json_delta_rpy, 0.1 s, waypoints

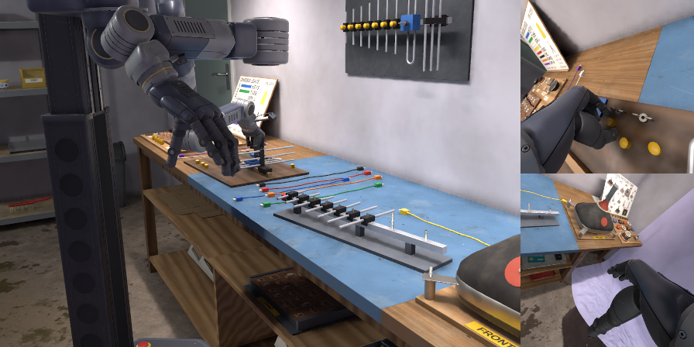R 291 -459 264, 0 0 -100, 94 -34 0, 96, tips 15 -12 123, 21 106 124, 4 106 125, -13 107 122, -28 104 102. L 274 682 25, 1 5 -100, -20 -98 -5, 13, tips 15 -27 125, 15 -67 125, 6 -43 74, -10 -40 66, -22 -39 59. Base. Camera 464 -1270 452, -9 97 -24, 100 9 -4

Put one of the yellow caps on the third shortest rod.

{"right": {"position": {"x": 0.0, "y": -0.2, "z": -0.1}, "rotation": {"roll": 0.1, "pitch": 0.0, "yaw": 0.0}}, "left": {"position": {"x": 0.1, "y": 0.1, "z": 0.1}, "rotation": {"roll": 0.0, "pitch": 0.0, "yaw": -0.3}, "grip": 0.07, "thumb": {"thumb_x": -0.8, "thumb_y": -4.1, "thumb_z": 0.0}, "index": {"index_x": 0.0, "index_y": 3.4, "index_z": 0.0}, "middle": {"middle_x": -0.1, "middle_y": -0.2, "middle_z": -0.2}, "ring": {"ring_x": 0.0, "ring_y": 0.1, "ring_z": -0.2}, "little": {"little_x": 0.4, "little_y": 0.1, "little_z": -1.0}}, "base": {"forward": -0.1, "left": 0.3, "turn_left": 0.0}}
